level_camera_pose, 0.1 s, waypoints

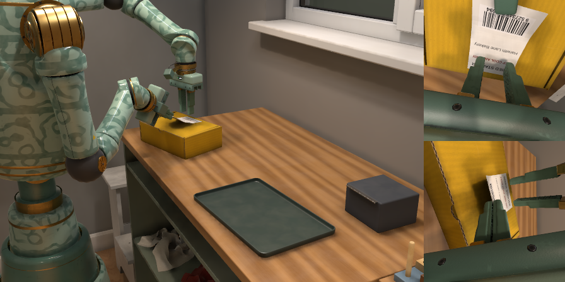R -147 492 1543, 42 55 72, 43 -82 38, 0. L -93 493 1602, -1 100 0, -67 -1 74, 28. Base. Camera 605, -1 35 94, 100 3 0
R463623636542555572543418538000 L477623650499600500433499574028 B500500500

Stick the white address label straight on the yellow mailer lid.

R463628635542555572543418538000 L477633651499600500433500574028
